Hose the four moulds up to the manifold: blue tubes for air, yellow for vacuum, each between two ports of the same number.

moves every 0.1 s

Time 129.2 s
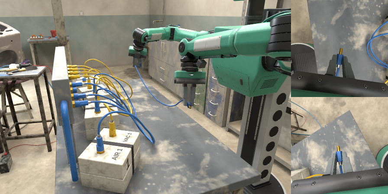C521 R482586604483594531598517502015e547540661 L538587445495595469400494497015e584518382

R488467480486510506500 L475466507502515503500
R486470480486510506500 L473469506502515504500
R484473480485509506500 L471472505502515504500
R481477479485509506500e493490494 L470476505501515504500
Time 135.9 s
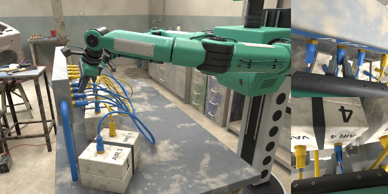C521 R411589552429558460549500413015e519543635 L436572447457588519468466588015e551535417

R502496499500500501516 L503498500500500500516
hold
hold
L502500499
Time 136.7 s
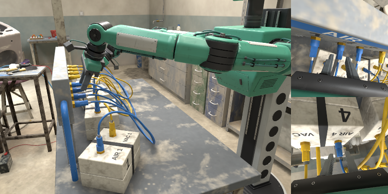C521 R416584555428557460549500413031e522543639 L441567447457589518468466588031e553533414

R537468516 L532470501
R540467516 L538473505
R540467516 L541478509
R539467515e525494521 L541480510
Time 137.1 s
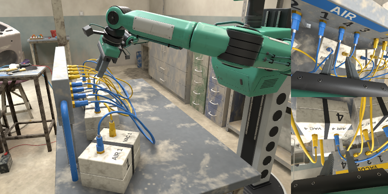C521 R434569562428557460549500413031e534541651 L457556449457588518468466588031e562527401

R539467515 L541480510
R540467516 L542480510
R539468515 L540480510
R533472513 L535483508
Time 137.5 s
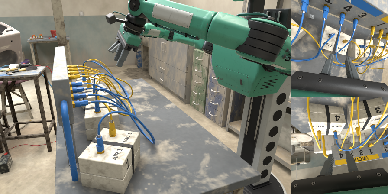C521 R450556569428557460549500413031e546541660 L474547454457588518468466588031e571522392

R527478510 L528486506e512490491
R519484506 L520491504
R513488504 L514493503
R507494502 L508497501
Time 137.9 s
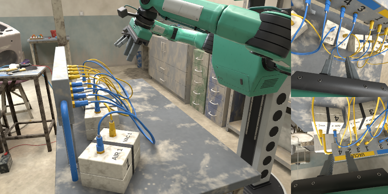C521 R458550572428557460549500413031e552542664 L482544455457588518468466588031e576519389

hold
hold
hold
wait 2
R502498499 L502498500
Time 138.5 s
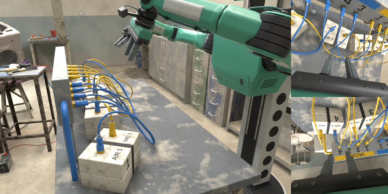C521 R458550572429557460549500413031e552542664 L482544455457589518468466588031e576519388

hold
hold
L502499499
hold
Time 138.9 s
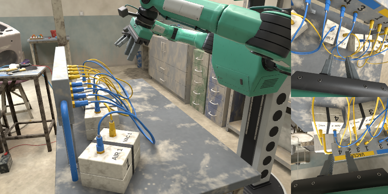C521 R458550572429557460549500413031e552542664 L482544455457589518468466588031e576518388

hold
hold
hold
hold
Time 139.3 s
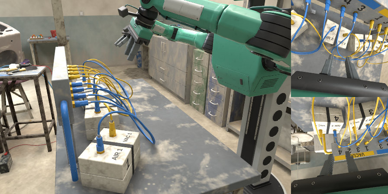C521 R458550572429557460549500413031e552542664 L482543455457589518468466588031e576518388

done
